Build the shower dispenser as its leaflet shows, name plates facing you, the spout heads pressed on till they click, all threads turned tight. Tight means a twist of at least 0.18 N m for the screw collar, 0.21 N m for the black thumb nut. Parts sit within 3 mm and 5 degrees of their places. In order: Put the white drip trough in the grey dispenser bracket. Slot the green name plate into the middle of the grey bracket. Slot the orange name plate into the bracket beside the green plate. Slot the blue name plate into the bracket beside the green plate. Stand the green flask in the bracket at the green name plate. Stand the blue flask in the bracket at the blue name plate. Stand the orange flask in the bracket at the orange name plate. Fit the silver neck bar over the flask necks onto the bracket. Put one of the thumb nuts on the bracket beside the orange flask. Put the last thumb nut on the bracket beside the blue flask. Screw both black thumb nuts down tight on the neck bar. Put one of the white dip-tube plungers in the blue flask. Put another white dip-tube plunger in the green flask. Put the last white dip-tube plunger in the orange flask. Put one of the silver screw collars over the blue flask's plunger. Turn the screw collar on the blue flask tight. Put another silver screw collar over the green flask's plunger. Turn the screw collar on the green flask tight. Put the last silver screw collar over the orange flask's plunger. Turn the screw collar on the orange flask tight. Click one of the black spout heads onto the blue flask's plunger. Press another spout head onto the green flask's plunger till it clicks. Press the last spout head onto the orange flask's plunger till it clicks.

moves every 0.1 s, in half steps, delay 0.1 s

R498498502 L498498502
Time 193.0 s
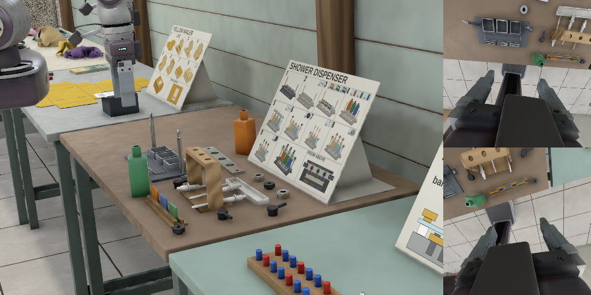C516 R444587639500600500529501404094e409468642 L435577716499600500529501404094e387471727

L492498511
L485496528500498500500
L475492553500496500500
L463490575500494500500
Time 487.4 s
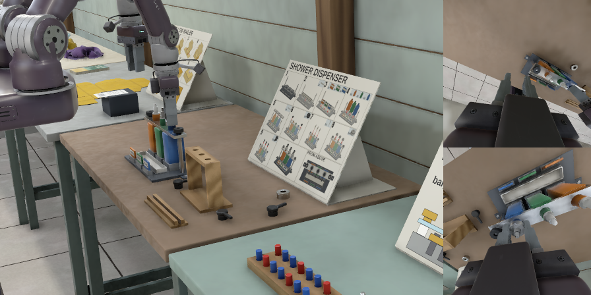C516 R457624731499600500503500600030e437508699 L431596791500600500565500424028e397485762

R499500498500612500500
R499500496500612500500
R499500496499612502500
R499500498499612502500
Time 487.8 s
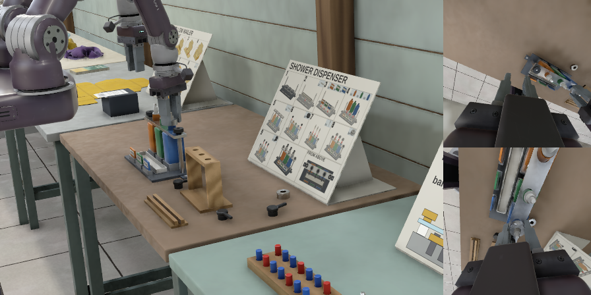C516 R457624731499600500576500565030e437508699 L431596791500600500565500424028e397485762

R499500498499612502500
R499500498499612502500
R499500498499614502500e507498506 Le502502501
R499500498499612502500
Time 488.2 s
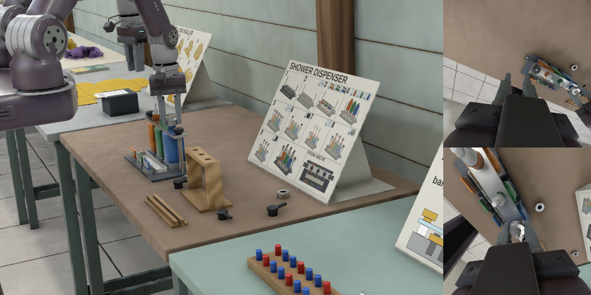C516 R457624731500600500599500488030e437507700 L431596790500600500565500424028e397485762

R499500498499612502500
R499500498499612502500
R499500498500614500500
R499500498500612500500
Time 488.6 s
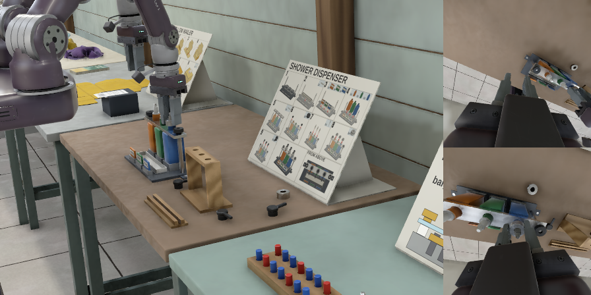C516 R457625731499600500557500418030e437507700 L431596790500600500565500424028e397485762

R499500498502612501500
R499500498500614500500
R499500498500612500500
R499500498500612500500
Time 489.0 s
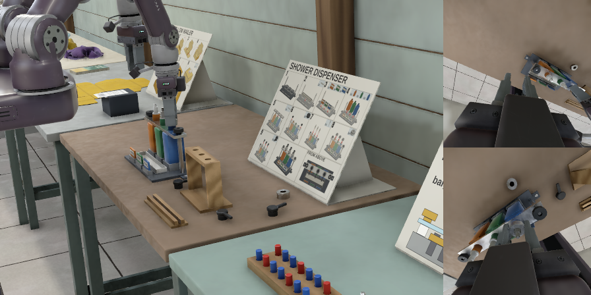C516 R457625731499600500477500403030e437508700 L431596790500600500565500424028e397485762

R499500498500612500500
R499500498500614500500
R499500498500612500500
R499500498500614500500
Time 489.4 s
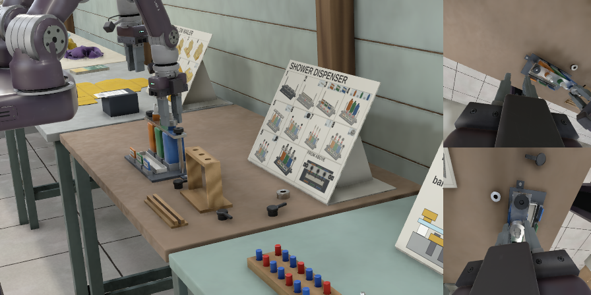C516 R457625731499600500418499442030e437508700 L431596790500600500565500424028e397485762

R499500498500612500500
R499500498500612500500
R499500498500604500512
R499500498500568500500
